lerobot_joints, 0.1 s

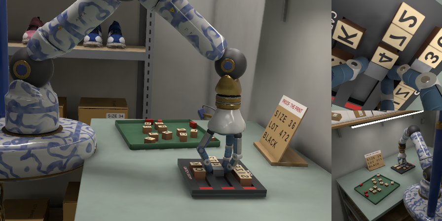R joints 18 42 -7 89 7 49 -26, 547 -197 36, 2 0 -100, 100 -2 2, 19, tips 0 -35 147, 8 5 146, -7 5 146. Torso joints 537. Base. Camera 259 -1115 372, 14 97 -21, 99 -14 5
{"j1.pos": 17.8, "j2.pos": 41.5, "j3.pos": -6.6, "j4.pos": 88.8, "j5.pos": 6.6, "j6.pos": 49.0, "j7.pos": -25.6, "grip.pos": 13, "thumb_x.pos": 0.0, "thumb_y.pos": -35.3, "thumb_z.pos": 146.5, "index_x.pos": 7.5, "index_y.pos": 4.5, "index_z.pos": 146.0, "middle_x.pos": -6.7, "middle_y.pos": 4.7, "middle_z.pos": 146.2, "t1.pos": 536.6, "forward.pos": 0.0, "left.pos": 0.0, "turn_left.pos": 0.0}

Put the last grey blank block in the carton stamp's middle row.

{"j1.pos": 16.9, "j2.pos": 41.6, "j3.pos": -6.8, "j4.pos": 88.7, "j5.pos": 6.3, "j6.pos": 49.6, "j7.pos": -24.7, "grip.pos": 3, "thumb_x.pos": 0.0, "thumb_y.pos": -28.6, "thumb_z.pos": 144.7, "index_x.pos": 5.8, "index_y.pos": 0.7, "index_z.pos": 144.4, "middle_x.pos": -4.3, "middle_y.pos": 0.5, "middle_z.pos": 144.4, "t1.pos": 536.6, "forward.pos": 0.0, "left.pos": 0.1, "turn_left.pos": 0.0}
